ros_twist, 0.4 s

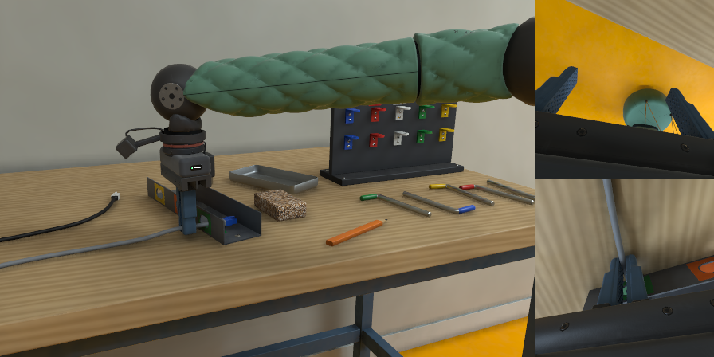R 948 -16 20, 0 -1 -100, 100 -7 0, 6. L 801 445 201, 0 0 -100, 0 -100 0, 110. Camera 262 255 289, 82 -51 -26, -52 -85 0

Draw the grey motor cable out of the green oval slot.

right_twist: {linear: {x: 0.002, y: 0.009, z: 0.009}, angular: {x: 0.00, y: 0.00, z: 0.00}}
right_gripper: {position: 0.000}
left_twist: {linear: {x: 0.000, y: 0.000, z: 0.000}, angular: {x: 0.00, y: 0.00, z: 0.00}}
left_gripper: {position: 0.110}
